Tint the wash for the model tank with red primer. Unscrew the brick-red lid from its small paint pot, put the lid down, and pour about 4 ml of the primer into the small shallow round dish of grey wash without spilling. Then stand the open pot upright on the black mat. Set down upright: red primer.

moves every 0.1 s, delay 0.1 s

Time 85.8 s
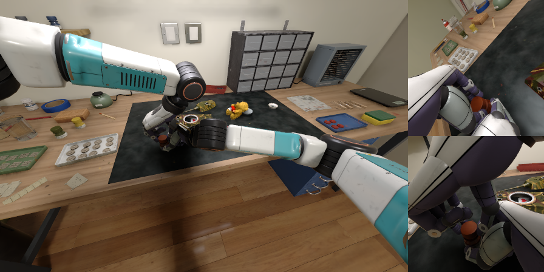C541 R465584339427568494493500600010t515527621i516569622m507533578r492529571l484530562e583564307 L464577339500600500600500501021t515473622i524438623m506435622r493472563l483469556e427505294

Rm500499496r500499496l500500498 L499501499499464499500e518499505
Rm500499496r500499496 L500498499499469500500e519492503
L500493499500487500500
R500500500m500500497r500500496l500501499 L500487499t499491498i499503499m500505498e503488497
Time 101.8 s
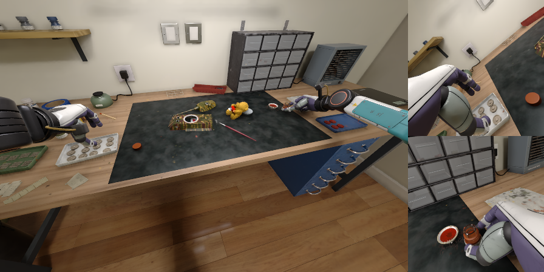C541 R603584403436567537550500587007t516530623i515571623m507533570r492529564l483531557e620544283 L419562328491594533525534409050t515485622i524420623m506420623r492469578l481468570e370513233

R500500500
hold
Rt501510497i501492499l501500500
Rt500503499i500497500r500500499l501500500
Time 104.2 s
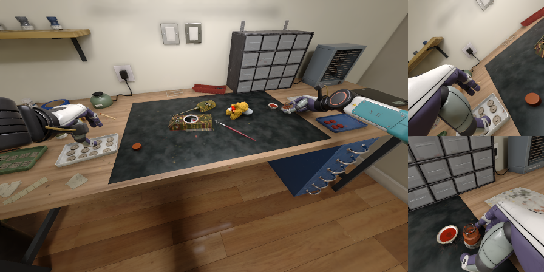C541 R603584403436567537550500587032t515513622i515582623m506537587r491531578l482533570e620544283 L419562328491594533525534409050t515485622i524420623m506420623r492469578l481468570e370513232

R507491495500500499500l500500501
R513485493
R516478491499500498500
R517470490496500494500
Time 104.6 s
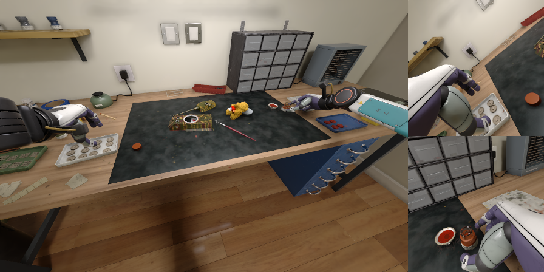C541 R607580401437568537550500587032t515513622i515582623m506537587r491531579l482532570e622541280 L419562328491594533525534409050t515485622i524420623m506420623r492469578l481468570e370513232

R516465490495500491500
R514467491495500491500
R511473493495500492500e501487501
R507480496496500493500e500489502
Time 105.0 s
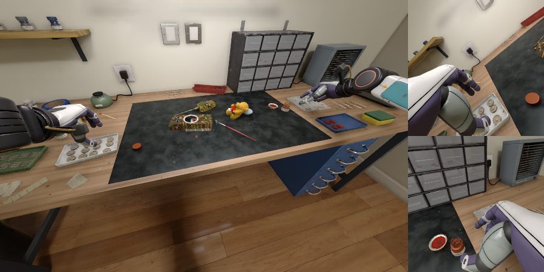C541 R614566397446578531550500587032t515513622i515582623m506537587r491531579l482532570e624535278 L419562328491594533525534409050t515485622i524420623m506420623r492469578l481468570e370513232

R505487497497500495500
R502494498
L500499500
hold
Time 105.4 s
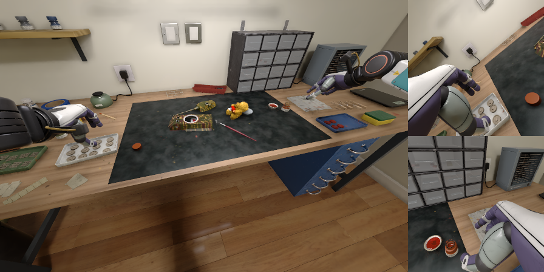C541 R616562396451582529550500587032t515513622i515582623m506537587r491531579l482532570e624533279 L419562328491594533525534409050t515485622i524420623m506420623r492469578l481468570e370513232

R500500500
hold
hold
hold
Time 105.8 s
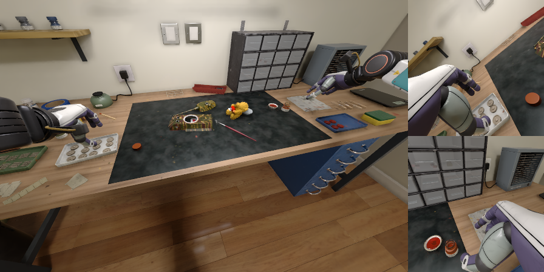C541 R616562396450582529550500587032t515513622i515582623m506537587r491531579l482532570e624533279 L419562328491594533525534409050t515485622i524420623m506420623r492469578l481468570e370514232

hold
hold
hold
hold
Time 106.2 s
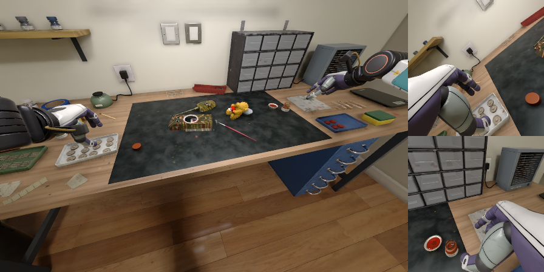C541 R616562396450582529550500587032t515513622i515582623m506537587r491531579l482532570e624533279 L419562328491594533525534409050t515485622i524420623m506420623r492469578l481468570e370514232

hold
hold
hold
hold
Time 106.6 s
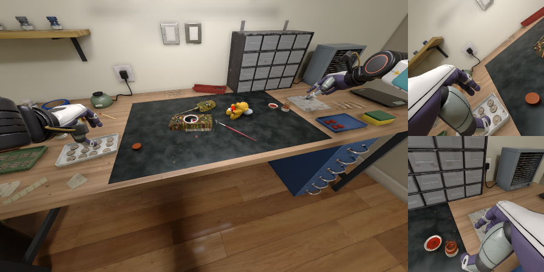C541 R616562396450582529550500587032t515513622i515582623m506537587r491531579l482532570e624533279 L419562328491594533525534409050t515485622i524420623m506420623r492469578l481468570e370514232

hold
hold
hold
hold
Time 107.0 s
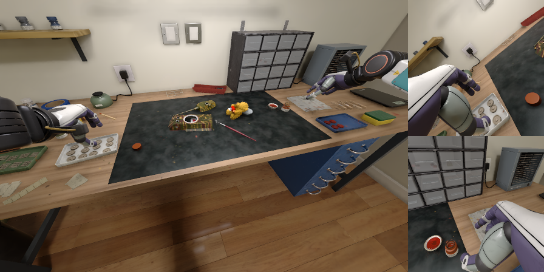C541 R616562396450582529550500587032t515513622i515582623m506537587r491531579l482532570e624533279 L419562328491594533525534409050t515485622i524420623m506420623r492469578l481468570e370514232

done
